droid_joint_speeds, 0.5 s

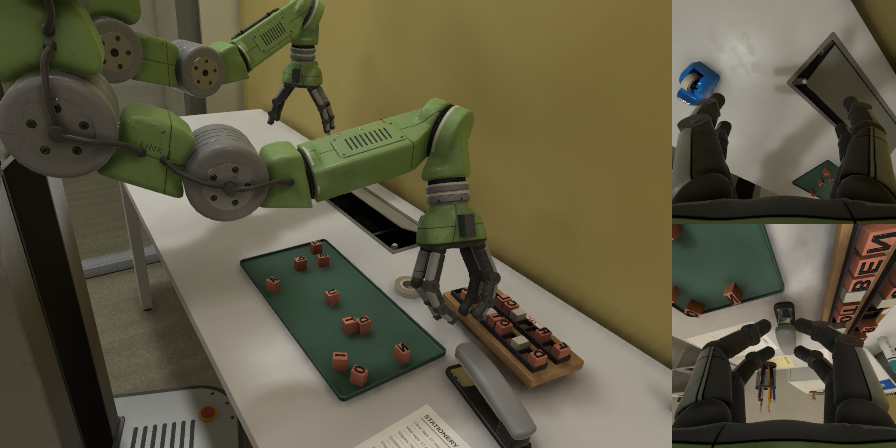R joints -9 -4 57 51 17 -130 45, 534 -249 92, 4 -49 -87, 100 7 1, 25, tips 18 -21 147, 18 20 147, -18 20 147, -18 -20 146. L joints 34 -21 83 53 115 154 -129, 409 422 162, 0 0 -100, 87 -50 0, 126, tips 18 74 147, 18 -74 147, -18 -74 147, -18 74 147. Torso joints 687. Base. Camera 233 -717 504, 21 85 -48, 98 -21 6

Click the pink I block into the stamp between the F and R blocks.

[-0.10, -0.93, 0.42, 0.44, 0.25, -0.42, 0.78, 0.79, 0.000, 0.002, -0.001, 0.000, -0.004, 0.001, 0.000, -0.004, 0.000, 0.000, 0.004, 0.000, 0.00, 0.01, -0.02, 0.00, 0.01, -0.01, 0.01, 0.00, 0.000, 0.000, 0.000, 0.000, 0.000, 0.000, 0.000, 0.000, 0.000, 0.000, 0.000, 0.000, 0.003, 0.000, 0.000, 0.000]
